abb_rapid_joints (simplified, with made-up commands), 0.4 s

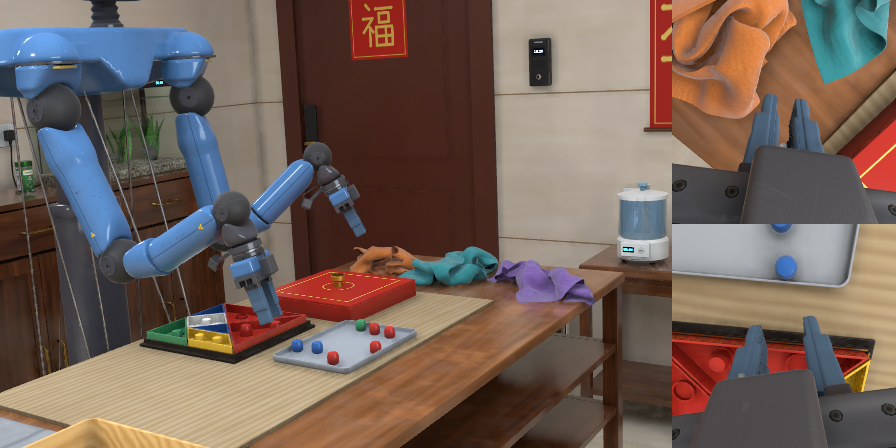R joints -7 19 100 3 -102 -7, 588 -146 902, 28 8 -96, 25 -97 0, 34. L joints 36 2 130 0 -106 -2, 413 454 952, 35 26 -90, 55 -83 -2, 13. Torso joints 663. Base. Camera 1698 -1468 1386, -57 80 -18, 82 57 -6
T_ROB_R: MoveAbsJ [-6.7,18.7,100.0,2.5,-101.8,-7.1], v10, fine, tool0;
T_ROB_R: g_MoveTo 33.6;
T_ROB_L: MoveAbsJ [35.5,2.4,129.9,-0.2,-106.3,-2.3], v10, fine, tool0;
T_ROB_L: g_MoveTo 13.5;
Set_torso [663.5];
Set_base [0.0,0.0,0.0];

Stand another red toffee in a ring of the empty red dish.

T_ROB_R: MoveAbsJ [-3.5,33.5,75.2,4.6,-91.9,-15.0], v300, fine, tool0;
Set_base [0.1,0.0,0.0];
